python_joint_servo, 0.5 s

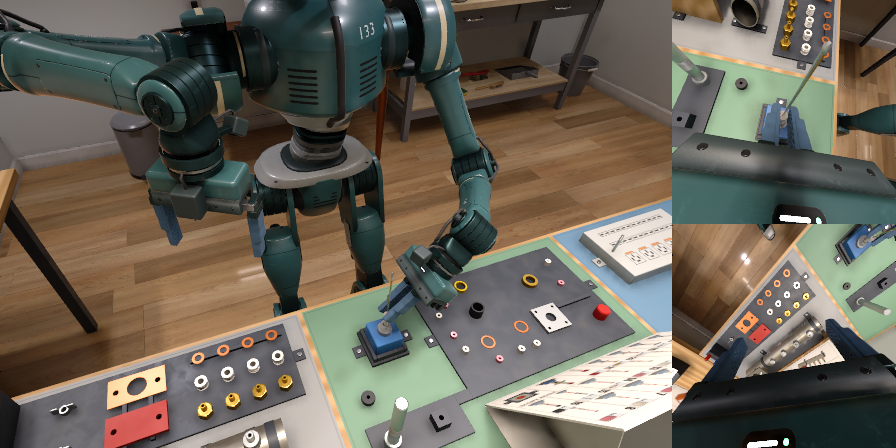R joints 130 59 -119 114 -70 89 -100, 399 -273 1142, 0 -1 -100, 50 86 -1, 110. L joints 27 17 -37 95 -116 76 -51, 442 -13 908, 2 -71 -71, -100 -1 -3, 12. Torso joints 472. Base. Camera 829 -256 1539, -69 25 -68, 34 94 0
right.servo_j([2.268, 1.034, -2.070, 1.991, -1.228, 1.552, -1.749])
right.gripper.move(0.110)
left.servo_j([0.478, 0.300, -0.648, 1.655, -2.025, 1.324, -0.892])
left.gripper.move(0.012)
torso.move(0.472)
base.move(0.000, 0.000, 0.000)

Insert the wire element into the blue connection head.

right.servo_j([2.266, 1.034, -2.071, 1.992, -1.229, 1.550, -1.749])
left.servo_j([0.450, 0.285, -0.641, 1.615, -2.040, 1.301, -0.941])
left.gripper.move(0.008)
